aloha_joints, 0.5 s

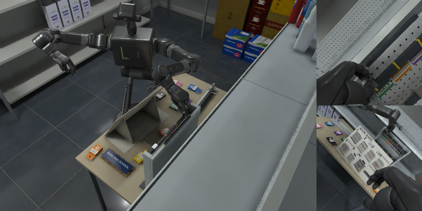R joints 139 72 -107 94 136 -85 -45, 409 -318 345, 2 8 -100, 27 96 8, 30, tips 15 37 124, 21 83 125, 0 83 126, -9 33 67, -19 34 61. L joints 110 40 -85 76 39 -101 71, 640 384 337, 15 32 -94, -61 -72 -34, 10, tips 18 -58 116, 22 -85 126, 4 -82 127, -10 -33 67, -20 -34 60. Torso joints 232. Base. Camera 1530 379 1279, -69 -9 -71, -13 99 0
[1.920, 0.696, -1.475, 1.323, 0.675, -1.761, 1.240, 0.10, 0.018, -0.058, 0.116, 0.022, -0.085, 0.126, 0.004, -0.082, 0.127, -0.010, -0.033, 0.067, -0.020, -0.034, 0.060, 2.427, 1.254, -1.865, 1.646, 2.381, -1.480, -0.787, 0.32, 0.015, 0.037, 0.124, 0.021, 0.083, 0.125, 0.000, 0.083, 0.126, -0.009, 0.033, 0.067, -0.019, 0.034, 0.061, 0.232, 0.000, 0.000, 0.000]

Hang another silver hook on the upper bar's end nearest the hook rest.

[1.893, 0.710, -1.476, 1.353, 0.664, -1.759, 1.267, 0.00, 0.021, -0.062, 0.113, 0.022, -0.076, 0.126, 0.004, -0.077, 0.126, -0.010, -0.032, 0.067, -0.019, -0.035, 0.060, 2.428, 1.254, -1.864, 1.646, 2.381, -1.480, -0.787, 0.32, 0.015, 0.038, 0.124, 0.022, 0.083, 0.125, 0.000, 0.083, 0.126, -0.009, 0.032, 0.068, -0.019, 0.034, 0.060, 0.232, 0.000, 0.000, 0.000]
